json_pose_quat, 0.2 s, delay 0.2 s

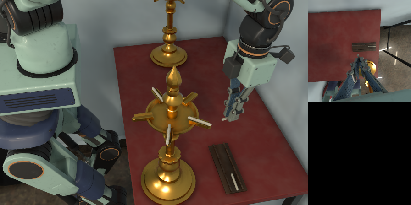R 465 -184 920, -6 -2 -100, 21 -98 0, 5. Base. Camera 193 -650 1466, 12 69 -71, 99 -17 0
{"arm": {"position": [0.465, -0.184, 0.920], "rotation": [0.006, 0.994, 0.107, -0.030], "gripper": 0.005}, "base": [0.000, 0.000, 0.000]}

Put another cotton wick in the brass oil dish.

{"arm": {"position": [0.430, -0.192, 1.007], "rotation": [-0.001, 0.979, 0.205, -0.011], "gripper": 0.000}}
